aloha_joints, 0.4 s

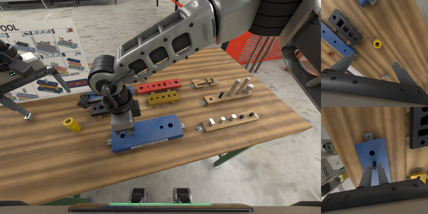R joints 109 -8 -111 99 -73 65 -4, 301 101 931, -1 0 -100, 97 24 -1, 18. L joints 130 78 -124 118 -81 91 -93, 359 351 1011, 0 0 -100, -77 64 0, 110. Torso joints 417. Base. Head 0 52. Camera 115 0 1283, 62 0 -79, 0 -100 0
[2.268, 1.360, -2.172, 2.052, -1.412, 1.581, -1.617, 1.00, 1.895, -0.142, -1.936, 1.726, -1.281, 1.131, -0.074, 0.16, 0.417, 0.000, 0.000, 0.000, 0.001, 0.908]

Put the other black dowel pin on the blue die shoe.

[2.268, 1.360, -2.172, 2.052, -1.412, 1.581, -1.617, 1.00, 1.947, 0.124, -1.940, 1.859, -1.273, 1.176, -0.209, 0.19, 0.417, 0.000, 0.000, 0.000, 0.001, 0.907]
